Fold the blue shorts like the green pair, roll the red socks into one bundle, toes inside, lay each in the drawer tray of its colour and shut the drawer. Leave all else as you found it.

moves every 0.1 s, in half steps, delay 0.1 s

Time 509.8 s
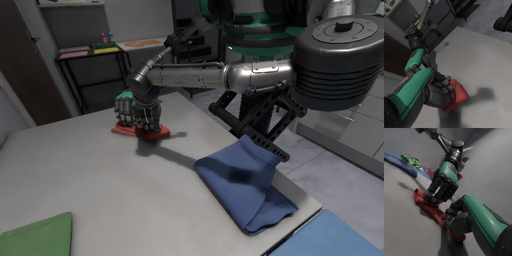C535 R445584380504582443506443418001t516541624i521557625m504557625r487557622l472559609e477540499 L466581367502600496538496408006t515464624i521443625m504443625r487442622l472440609e544520308

Rt499495501
hold
Rt499493502 Li500499500m500499501
hold
R500504500t499492502
Rt499491502 L501504497
L503504495497500499500i500499500
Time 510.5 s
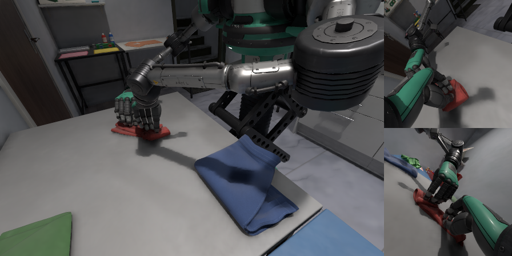C535 R445584379505582443506442418001t515541623i521557625m504557625r487557622l472559609e477540498 L466581367501600496538496408006t515464624i521443625m504443625r487442622l472440609e544520308

Rt499490502 L504502492495500497500
L503502491492500496500
Rt499489503 L506502485492500496500m500499500
L506502481490500495500
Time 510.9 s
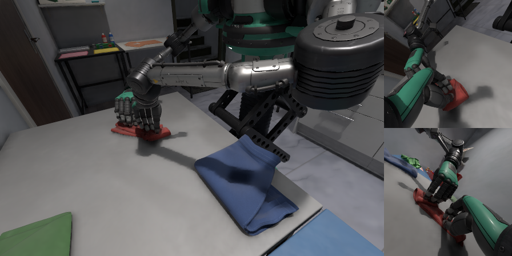C535 R445584379505582442506442419002t515540623i521557625m504557625r487557622l472559609e477540498 L466581366503600493538492408007t515464624i521442625m504443625r487442622l472440609e544519308

Rt499489503 L508502479490500495500
Rt499488503 L508504479491502497500t501500501
L509504476493504498500
Rt499487503 L510504474495504497500i500501500m501500500
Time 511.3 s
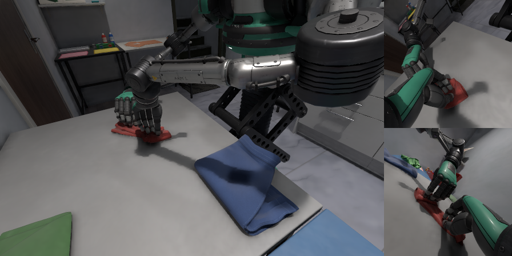C535 R445583379505582442506442419002t515540624i521557625m504557625r487557622l472559609e477540498 L468581362505599487537486408007t515463625i521442625m504442625r487442622l472440609e545518307

L512504471497504497500
Rt499486502 L511506469497504497500t500501500m501501500
L511506469495504497500i500502500
L511508469495504497500m500501501e512490492
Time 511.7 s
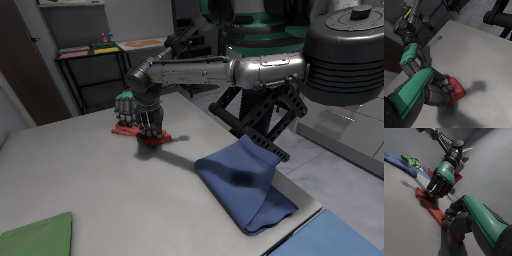C535 R445583379505582442506442419003t515539624i521557625m504557625r487557622l472559609e477540498 L470581357505599485534484407007t515463625i521442626m505442625r487442622l472440609e547517306

Rt498486503 L511508469497504499500
L510508467499504498500
Rt498486503 L512510467499506498500m499501500
L512510467
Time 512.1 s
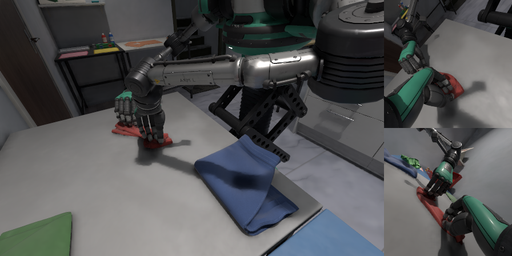C535 R445583379505582442506442419003t515538624i521557625m504557625r487557622l472559609e477540498 L472581352505599484531483407007t515464625i521442626m505442626r487442622l472440609e549516304

Rt498485503 L509510470497504499500i500502500
L507510470i500502500
L507512475499502498500i500502499
L505510482499502498500i500501499
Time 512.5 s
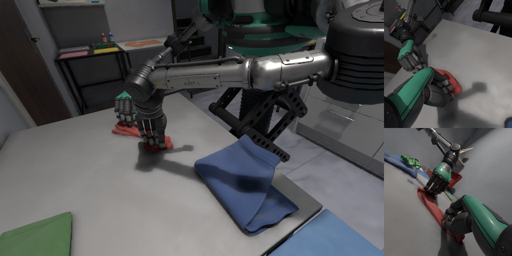C535 R445583379505581442506442419004t515538624i521557625m504557625r487557622l472559609e477540498 L473581347504598483529483406006t515464625i521444626m504444625r487442622l472440609e552516303

L503508489m500499500
Rt498485502 Li500498500
L501506497m500498500
Rt498484502 Li500497501r500500499
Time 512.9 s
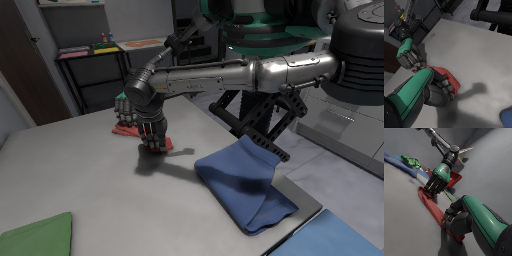C535 R445583379505582442506442419004t515538624i521557625m504557625r487557622l472559609e477540498 L474582345504599483528483406005t515464625i521445624m504444625r487442622l472440609e552516303

Lm500498501
Lm500498501
Rt499488503i500499500r500499500l500498500 Li500497501
Rt500501500i500497499m500498499r500494500l500494500 Lm500498501r500500501
Rt501506498i499495498m500497499l500494500 L501506496
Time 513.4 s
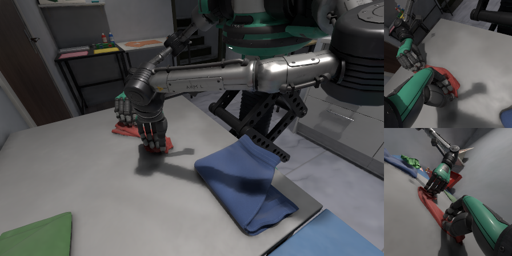C535 R445583379505582442506442419003t515538624i521556625m504557625r487556622l472558609e477540498 L474582345505598483528483406006t515464625i521444625m504443625r487442621l472440609e552516303

Rt501506498 L503506491m500498502
L505506484i501497501m500497502
Rt500501500 L510506478i501497501
Rt499500500i500498500r500499500l500499500 L510506474
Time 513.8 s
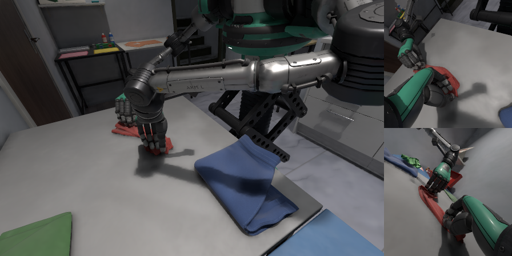C535 R445584379505582443506442418000t516543622i520554624m504554625r487551622l472553609e477540498 L474582344505599483528483406007t515464625i521442625m504442626r487442622l472440609e553516303

Rt499499501 L510504474m500499500
Rt499498501i500498500 L508504472
Rt500497501r500499500 L508502472i500501500m500501500
Rl500499500 L508502474i499501500m500501500
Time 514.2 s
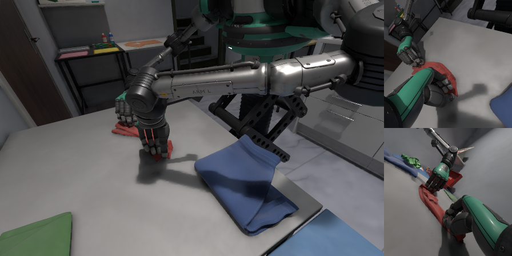C535 R445584379504582443506443418000t516543623i521554625m504554624r487550622l472552609e477540498 L476583339505598483528483406009t515464625i522440626m504441626r487442622l472440609e556515302

Rt499496501i500499500m500500501 L508502474i499502499m500502499
L508502479
L505500484
Rr500499500 L501500491
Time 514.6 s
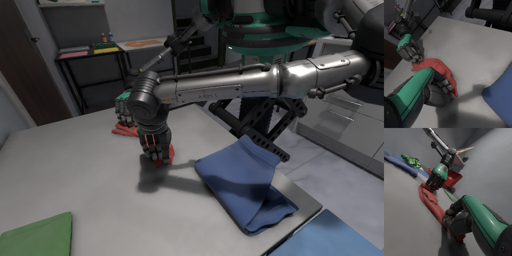C535 R445584379504582443506443418000t516542623i521554626m504554625r487550622l472551609e477540498 L478583333505598483528483406007t515464625i521443625m504443625r487442622l472440609e558515301

L501500496
hold
hold
Rt499496502 L501498497
L500494494
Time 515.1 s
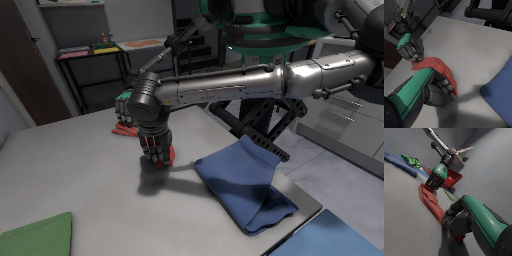C535 R445584379504582443506443418000t516542623i521554626m504554625r487549622l472551609e477540498 L478583333505598483528483406007t515464625i521443625m504443625r487442622l472440609e559515301

L497482497500498500500
Rm500499500r500499500l500499500 L495470504500496500500e499482496
Ri500498500 L494468513500494500500
Rt499497501 L491472518499494498500
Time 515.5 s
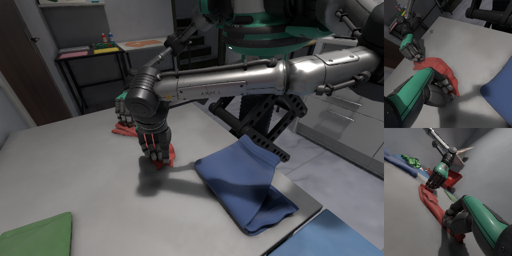C535 R445584379504582443506443418000t516542623i521554626m504553625r487549622l472551609e477540498 L477579333505598483530483406007t515464625i521443625m504443625r487442622l472440609e559512300

Rr500499499l501499500 L487484523499494498500
Ri500498499m500499500 L482490529500496500500
Rr500499500 L478496537501496502500
Rl500499500 L478496541500496500500
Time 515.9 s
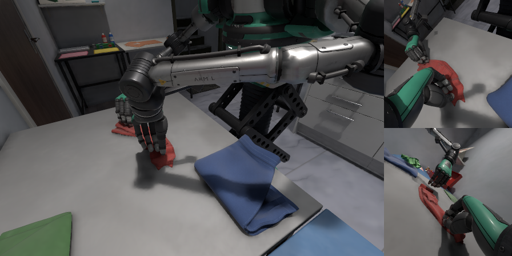C535 R445584379504582443506443418000t516543623i521554626m504553625r487548621l473550609e477540498 L475576337506598483533482407007t515464625i521443625m504443625r487442622l472440609e556512301

L475498546500496500500
L476498548500496500500
L474500549501496502500
L475500546501496502500
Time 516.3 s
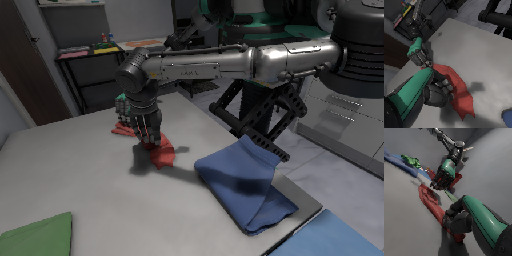C535 R445584379504582443506443418000t516543623i521554626m504552626r487547622l472549609e477540498 L470575347507598483536482408007t515464625i521443625m504443625r487442622l472440609e549514304

L474502544e467500515
L476504543500498500500
L478508543
L481516540
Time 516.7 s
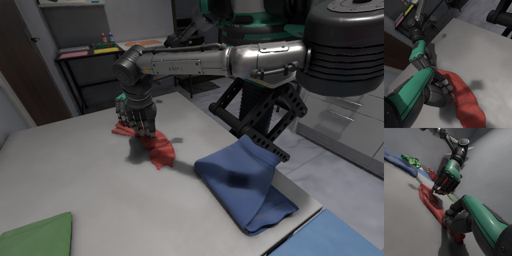C535 R445584379504582443506443418000t516543623i521554626m504552626r487547622l472549609e477540498 L465576356507598483537482409007t515464625i521443625m504443625r487442622l472440609e542514307

L487522525
L495526510
L498524501
L500518500
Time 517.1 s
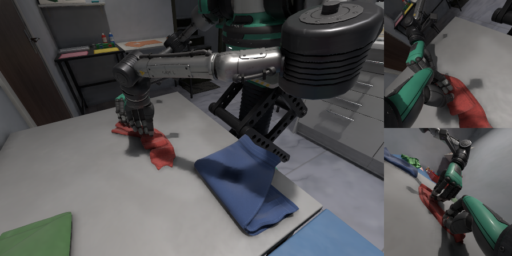C535 R445584379504582443506443418000t516543623i521554626m504552626r487547622l472549609e477540498 L463580360507598483537482409007t515464625i521443625m504443625r487442622l472440609e540516310

L500510500
hold
hold
L501502496
L503502491i501499501
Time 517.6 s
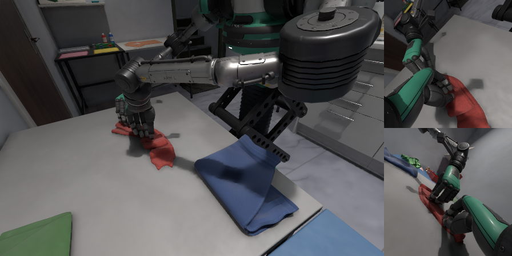C535 R445584379504582443506443418000t516543623i521554626m504552626r487547622l472549609e477540498 L463582360507598483537482409006t515464625i521443625m504443625r487442622l472440609e540517310

L505502484m500499501
L508502479
L510502474
L512502471
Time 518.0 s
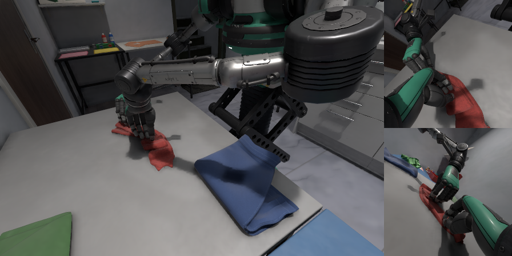C535 R445584379504582443506442418000t516543623i521554626m504552626r487547622l472549609e477540498 L463582358506598484537482409007t515464625i522442626m504442626r487442622l472440609e541517309

L513502468
L512502467i499501500
L512502467499502498500i499502499m500500499
L510504467e514492491
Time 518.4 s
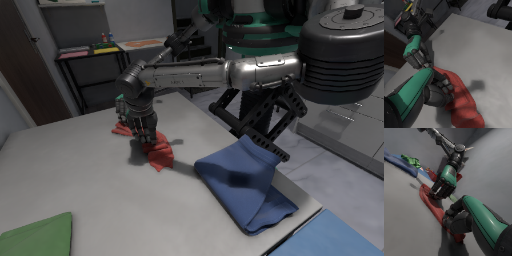C535 R445584379504582443506442418000t516543623i521554626m504552626r487547622l472549609e477540498 L466582351506598484537483409008t515464625i521442626m504442626r487442622l472440609e546517306

L511504469500504500500
L511502469
L513502468500504500500m500501500
L513502468
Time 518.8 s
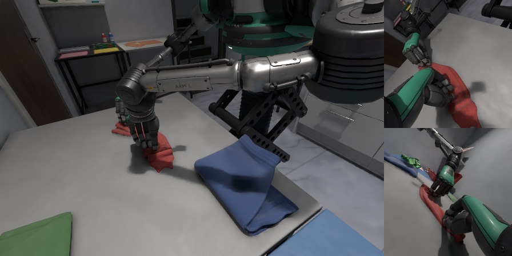C535 R445584379504582443506442418000t516543623i521554626m504552626r487547622l472549609e477540498 L468582346506598484536483408007t515464625i521443625m504442625r487442622l472440609e548516305

L513502468499502498500
L513502468499502498500m500500501
L512504467498504501500
L511504469
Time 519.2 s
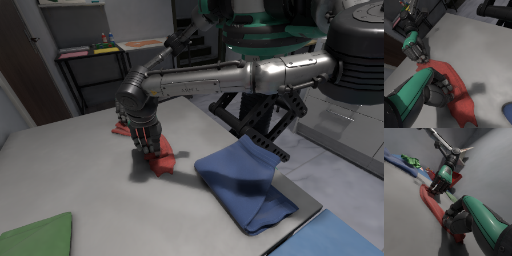C535 R445584379504582443506442418000t516543623i521554626m504552626r487547622l472549609e477540498 L471582339506598484534483407007t515464625i521443625m504443625r487442622l472440609e552516303

L510504472499502498500i501500500
L510504474499502498500
L508504480
L506504485500502500500
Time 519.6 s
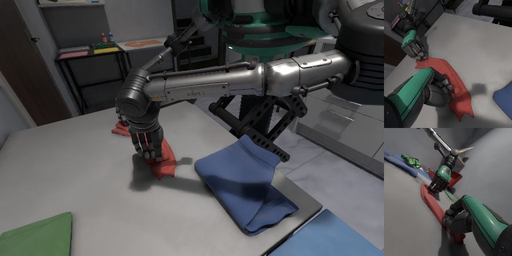C535 R445584379504582443506442418000t516543623i521554626m504552626r487547622l472549609e477540498 L472582335506598483532482407007t515464625i521443625m504442626r487442622l472440609e554515303

L503504491
hold
Li499501500m500500499
hold
